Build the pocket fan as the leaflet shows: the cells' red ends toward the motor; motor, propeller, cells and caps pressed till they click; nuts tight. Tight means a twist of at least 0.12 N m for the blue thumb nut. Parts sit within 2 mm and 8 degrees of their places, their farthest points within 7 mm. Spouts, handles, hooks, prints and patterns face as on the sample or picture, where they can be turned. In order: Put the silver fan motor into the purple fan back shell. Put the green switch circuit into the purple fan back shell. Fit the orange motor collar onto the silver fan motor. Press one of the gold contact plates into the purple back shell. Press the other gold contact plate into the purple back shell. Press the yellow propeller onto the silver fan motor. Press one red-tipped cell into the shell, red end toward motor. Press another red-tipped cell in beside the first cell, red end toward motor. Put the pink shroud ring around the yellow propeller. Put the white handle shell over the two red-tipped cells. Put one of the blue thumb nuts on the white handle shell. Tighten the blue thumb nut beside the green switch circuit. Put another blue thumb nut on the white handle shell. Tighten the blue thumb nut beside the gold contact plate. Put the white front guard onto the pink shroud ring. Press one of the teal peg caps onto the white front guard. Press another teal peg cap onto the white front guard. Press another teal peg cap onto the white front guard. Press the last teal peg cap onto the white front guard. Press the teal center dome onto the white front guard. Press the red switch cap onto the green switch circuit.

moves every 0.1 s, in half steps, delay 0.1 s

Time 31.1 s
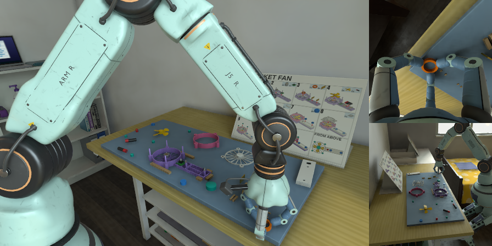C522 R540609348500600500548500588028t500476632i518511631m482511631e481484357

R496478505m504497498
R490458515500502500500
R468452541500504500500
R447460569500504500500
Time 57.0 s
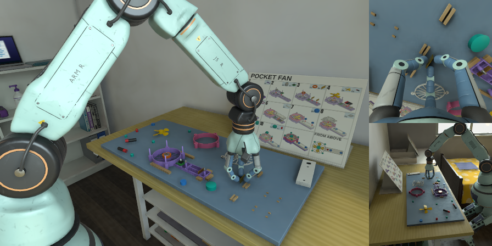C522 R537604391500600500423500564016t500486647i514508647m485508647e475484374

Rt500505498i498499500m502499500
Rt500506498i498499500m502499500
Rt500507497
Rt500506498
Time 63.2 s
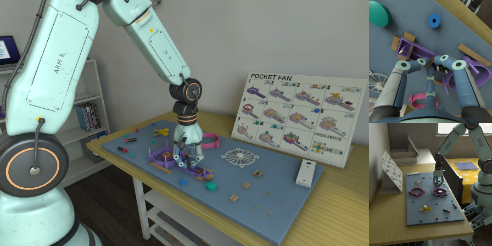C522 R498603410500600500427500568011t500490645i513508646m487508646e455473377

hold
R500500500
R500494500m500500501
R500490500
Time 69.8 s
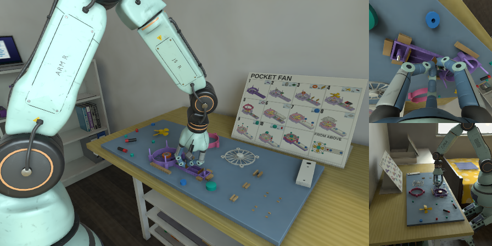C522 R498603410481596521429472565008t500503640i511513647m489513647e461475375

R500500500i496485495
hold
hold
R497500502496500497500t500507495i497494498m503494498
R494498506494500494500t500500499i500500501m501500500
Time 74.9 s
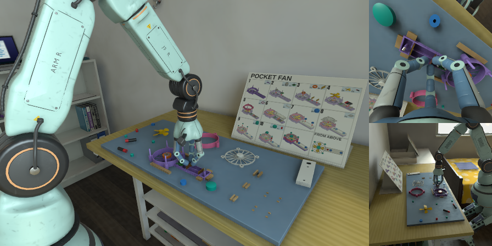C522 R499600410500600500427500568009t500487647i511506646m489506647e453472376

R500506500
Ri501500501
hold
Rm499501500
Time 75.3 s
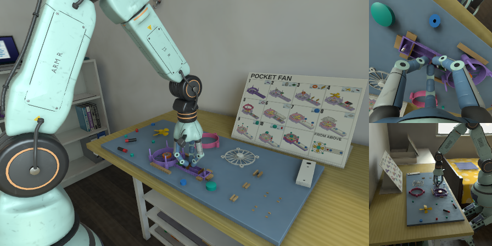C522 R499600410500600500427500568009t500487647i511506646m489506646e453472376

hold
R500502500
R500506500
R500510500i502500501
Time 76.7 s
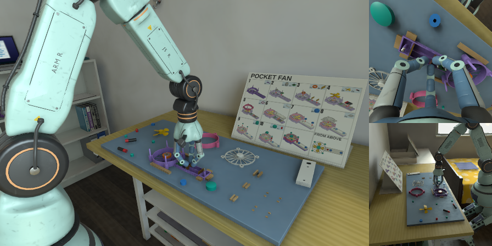C522 R499600410500600501427499568010t500487647i511507647m490507647e453472376

hold
hold
R500490500
R500476500
R500464500i500499500m500500499
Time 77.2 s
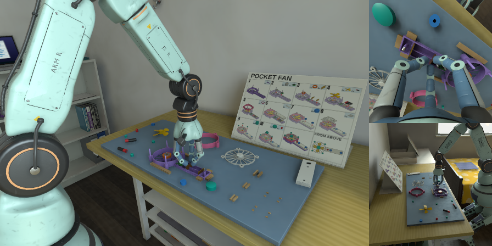C522 R499599410500600500427500568011t500487647i513508648m488507648e453472376

R500460500i499499499
R500466500
R500476500
R502486499
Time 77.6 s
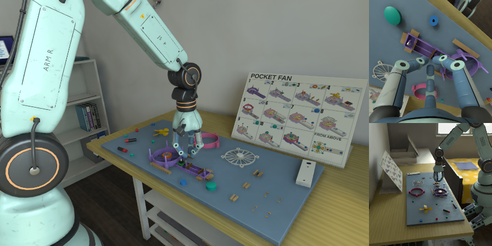C522 R499591410500600500427500568010t500487647i512507647m489506647e449469373

hold
R500500500
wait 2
Rt500490503i508505503m492505503
Rt500471506i527516507m472516507
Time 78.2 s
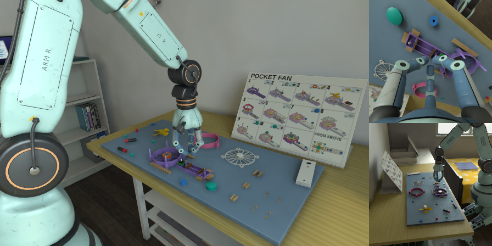C522 R499590410500600500427500568011t500487647i512507647m488507647e448469372

Rt500446504i546527504m453527504
Rt500451500i548528498m451528498
Rt500461494i536521493m465521493
Rt500480494
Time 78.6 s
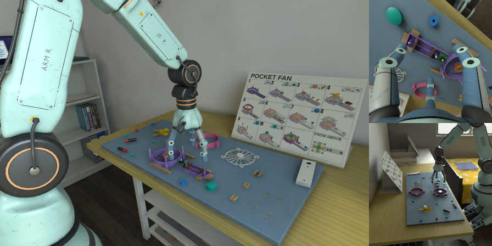C522 R499590410500600500427500568119t500433652i558534652m441534652e448469372

hold
Rt500496498
R499498503t500503500i497498500m503498500
R494490515t500516500i490494500m510494500
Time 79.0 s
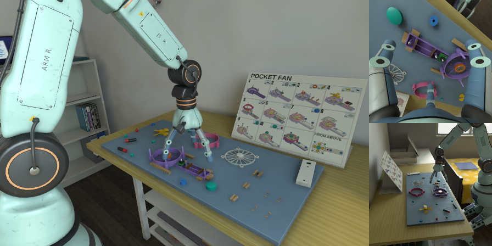C522 R499590410500600500427500568142t500418647i571541647m430541647e448469372

R487482530t500514500m510494500
R475490558i491495499m509495499
R464502582t500504499i491495499m509495499
R461510593t500504500i491495500m509494500
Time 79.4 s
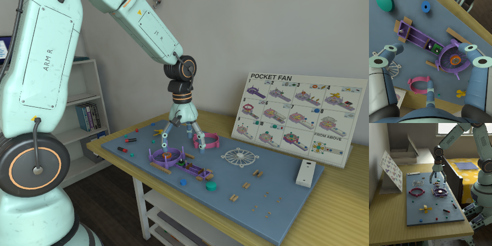C522 R495588419500600500427500568118t500433647i559534647m442534647e447469373

R460514596t500505500i490494500m510494500
R461516593t500506500i490494500m511494500
R459516594t500507500i490494500m510494500
R459514594t500508500i490494500m510494499
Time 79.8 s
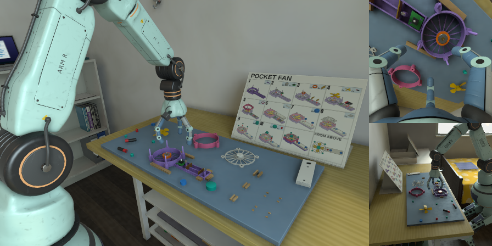C522 R486591440500600500427501568095t500440647i547527647m454527647e449473383

R459514594501502502500t500508500i490494496m510494495
R460516596t500508500i490494492m510494491
R461516593t500508500i488493487m512493488
R461514593t500511496i490494490m510494491
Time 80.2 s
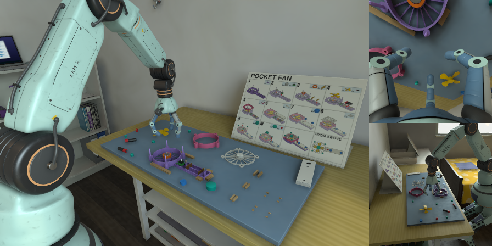C522 R478594461500600499428500569068t500450647i534519641m467519640e449480396

R461514593t500512492i491495494m509495495
R461516591t500512489i493496498m504498498
R463518585t500512490m504497499
R473516566t500510493
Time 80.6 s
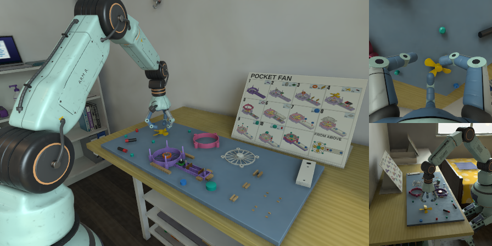C522 R470597481500600499428500569043t500465637i523513633m477514633e448490409

R482514545t500508497
R489512522t500506499
R495512507t500496503i496498498m504498498
R501506502t500493502i499500500m501500500
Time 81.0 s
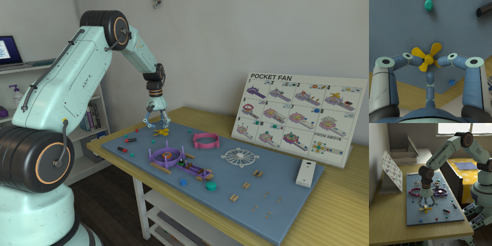C522 R466600490500600500428500569033t500475633i521512633m479512633e447497416

Rt500502499
Ri502501501
R500500500
Ri501500500
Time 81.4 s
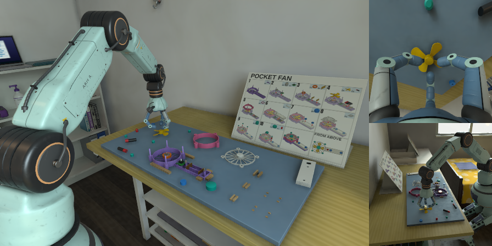C522 R466601490500600500428500569032t500475633i520512633m480512632e447498416

hold
hold
R503510501500502500500
R505520502
R505520502500502500500
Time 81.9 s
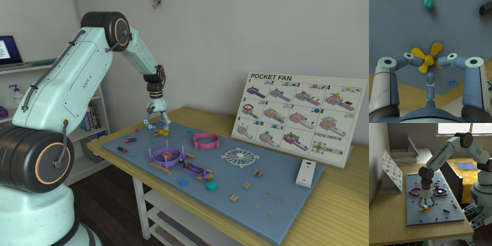C522 R466602490500600500428500569032t500476633i521512633m480512632e447498416

R503514501
R500510500
R500508500
hold
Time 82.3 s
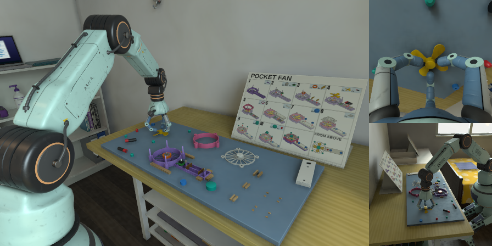C522 R467605490500600500429500570032t500476633i521512633m480512632e447500418

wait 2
Rt500505500i495498500m504498500
hold
Ri496497500m504498500
Rt500503500i496497500m504497500
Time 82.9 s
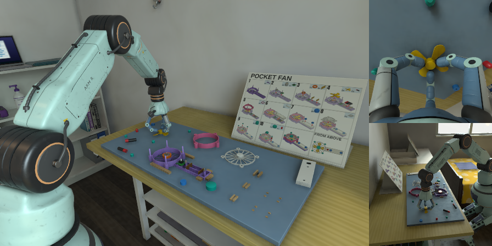C522 R467606490500600500429500570025t500479633i518511633m482510633e447500418

Rt500503500i496497500m504497500
Rt500504500i495498500m504497500
Rt500504500i495497500m504498500
Rt500504500i499500500m501500500
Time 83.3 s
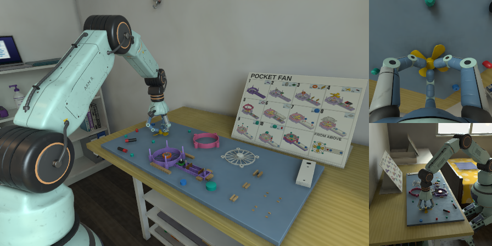C522 R467606490500600500429500570017t500482633i514508633m486508633e447500418

Rt500500499i498499498m502499498
Rt500502498i495497496m505498497
Rt500502497i494496496m506497496
Rt500503498i494497497
Ri494497496
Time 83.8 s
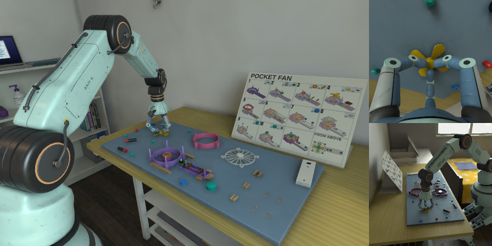C522 R467605490500600500429500570015t500484633i513507633m486507633e447500418

Rt500504498i493497496
Rt500503498i494498497
Ri495498497m505498497
hold
R499488498
R502466495
R506448474
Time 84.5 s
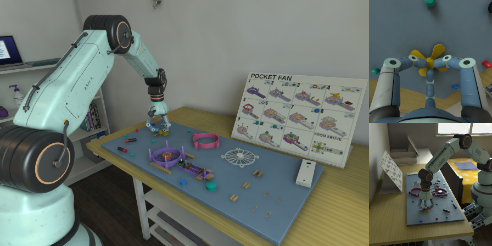C522 R467605490500600500429500570015t500484632i513507633m486507633e447499417

R511444439
R516452411
R521470394500498500500
R523484386i494498497
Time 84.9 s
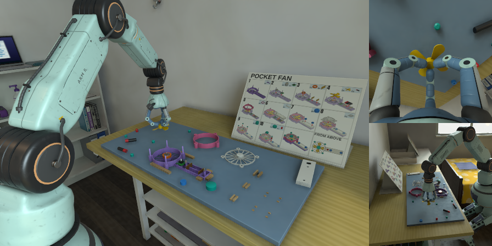C522 R469594478500600501428499570015t500484632i513507633m486507633e447488406

R522490384t500504498i494497496m506497496
R521490383497498499500i493497496
R522492384
R522498392
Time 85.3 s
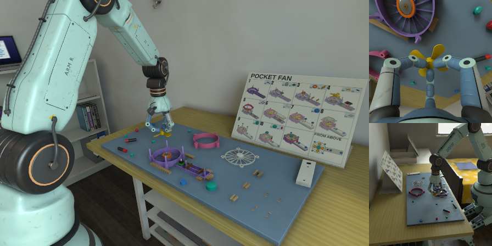C522 R473591453500600501428499569015t500484633i513507633m486507633e446475390

R519508400
R513516426
R508524457
R504524482
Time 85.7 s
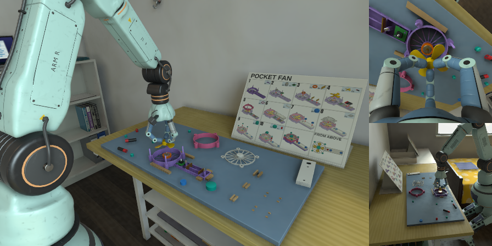C522 R477592433500600501427499569015t500484633i513507633m486507633e444470378

R503520496
R502512499
R500504500
hold
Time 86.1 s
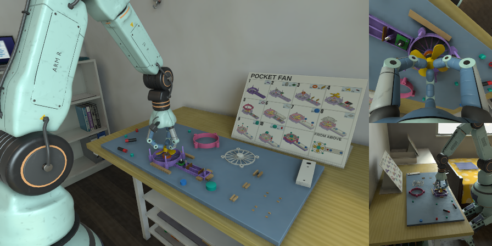C522 R478597429500600500427500569015t500484633i513507633m486507633e446471380

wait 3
R501502502498498501500
R502506503
R501506502498498501500
R500506500
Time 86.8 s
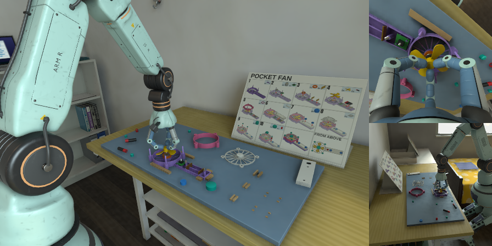C522 R478597430500600499427500568015t500484633i513507633m486507633e446471381

R500506500
R500506500
R500504500
R500504500
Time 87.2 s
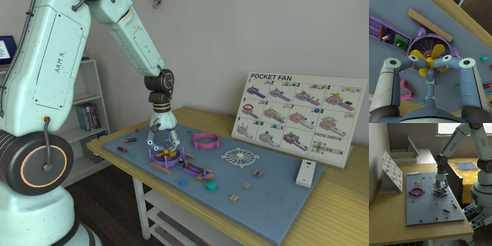C522 R478598430499600499426500568015t500484633i513507633m486507633e447472382

R500504500
R500504500
hold
R500502500
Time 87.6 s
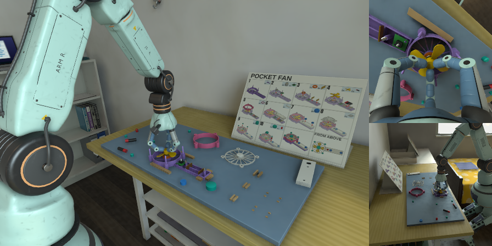C522 R478599430499600499426500568015t500484633i513507633m486507633e447472382

hold
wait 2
R500506500t500509494i488494491m512494491
R500512500t500515489i480489483m520489483
R500516500t500519485i475487477m525486477
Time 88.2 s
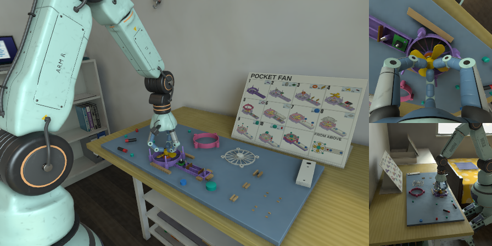C522 R478600430499600499426500568015t500484632i513507633m486507633e447472382

R500522500
R500528500t500518486i475486476m525486477
R500534500
Ri475486478
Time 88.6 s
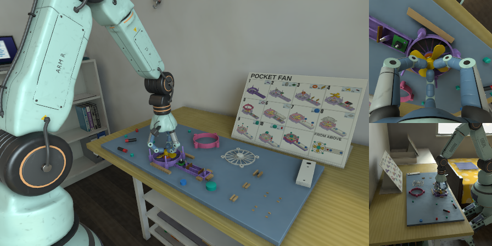C522 R478600430500600499426500568015t500484631i513508632m486507632e448473383

R500530500
R500520500
R500508500
R500504500
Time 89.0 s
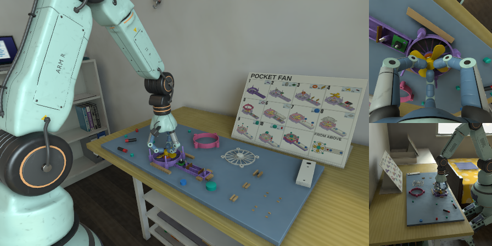C522 R478600430500600499426500568015t500484631i513507632m486507631e448473383

R500500500
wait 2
Rt500515490i480489483m520489484
Rt500505497i492496495m508496495
Rt500499500i501500500m499500500
Rt500496500i503502500m497502500
R500502500t500494500i505503500m495503500
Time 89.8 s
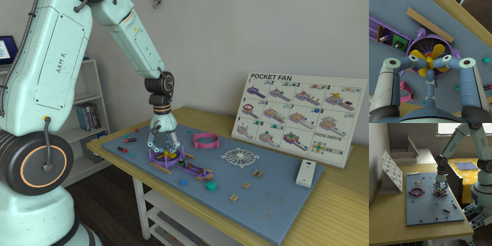C522 R478600430499600499426500568015t500484632i513507633m486507632e447472382

Rt500494500i507505500m493504500
Ri505503500m496503500
hold
hold
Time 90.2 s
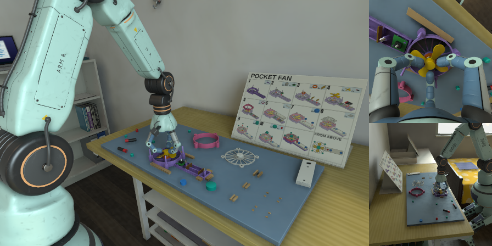C522 R478600430499600499426500568029t500477632i520511633m480511632e448473383

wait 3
R500486500
R500474500
R500464500
R501462502
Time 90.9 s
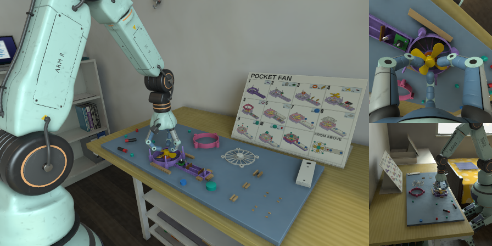C522 R478598430499600499426500568030t500477632i520511633m480511632e446471381

R500468500
R500476500
R500486500
hold
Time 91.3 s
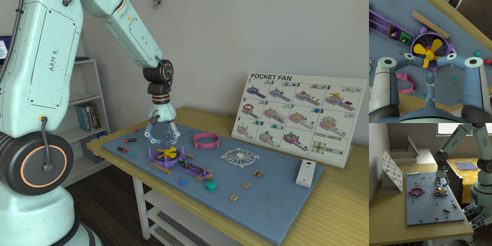C522 R478591430499600499426500568030t500477632i520511633m480511632e444469377

hold
hold
Rt500498502i502501502m498502502
Rt500485511i512508511m487508511
Rt500465516i531518516m469518516
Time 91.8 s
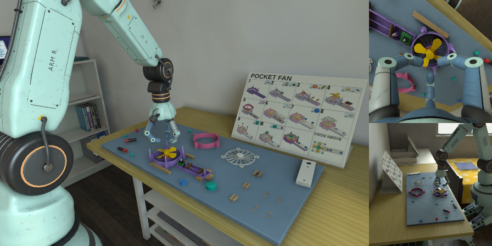C522 R478590430499600499426500568033t500475634i521512634m479512634e444469377

Rt500452512i543525512m456525512
Rt500457503i538522503m462522503
Rm477513498
hold
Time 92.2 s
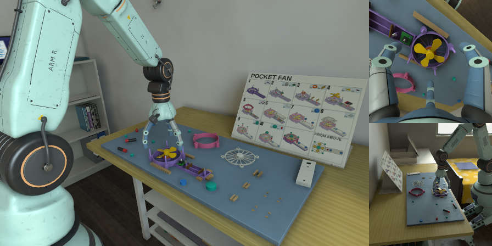C522 R478590430499600499426500568135t500424648i565538649m435538648e444469377

Rt500497499
hold
R492494507500502500500t500512500i490494500m510494500
R482484517t500513500
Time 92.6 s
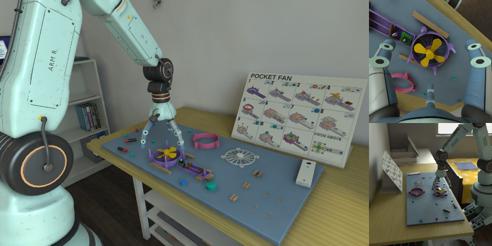C522 R478590430499600499427500568142t500419647i570540647m430541647e444469377

R468484532500506500500t500511499i491495499m509495499
R453496547500514500500t500507500i492495499m508495499
R444508556500520500500t500505500i491495499m509495499
R443512557500522500500t500505500i490494500m510494500
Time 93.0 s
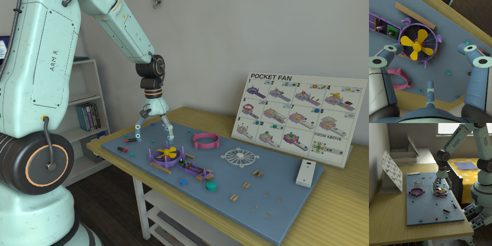C522 R469588438500600498432501573116t500433647i557533647m443533647e442469378

R444512555500524500500t500506500i489494500m511494500
R444512555503526501500t500507500i489494500m511494500
R444514555503526501500t500508500i489494500m511494500
R444514556503526501500t500508500i490494500m511494500
